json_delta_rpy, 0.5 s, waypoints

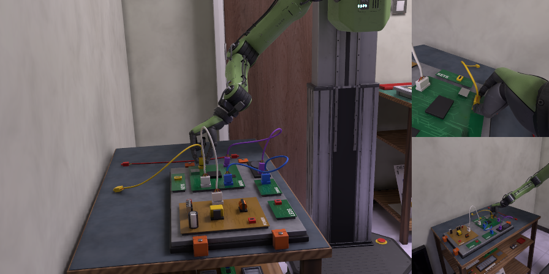R 386 -596 842, 32 -11 -94, -1 -99 11, 6, tips 16 31 124, 18 59 126, 7 45 62, -10 43 56. Base. Camera 1671 -614 1271, -96 3 -27, 4 100 -5

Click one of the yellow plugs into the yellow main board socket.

{"arm": {"position": {"x": -0.7, "y": -2.0, "z": 0.3}, "rotation": {"roll": 0.1, "pitch": -0.1, "yaw": -0.3}, "grip": 0.00, "thumb": {"thumb_x": 0.8, "thumb_y": 18.7, "thumb_z": -6.0}, "index": {"index_x": 0.6, "index_y": -19.8, "index_z": -8.2}, "middle": {"middle_x": 0.0, "middle_y": 0.1, "middle_z": 0.0}, "ring": {"ring_x": 0.0, "ring_y": 0.1, "ring_z": 0.0}}}
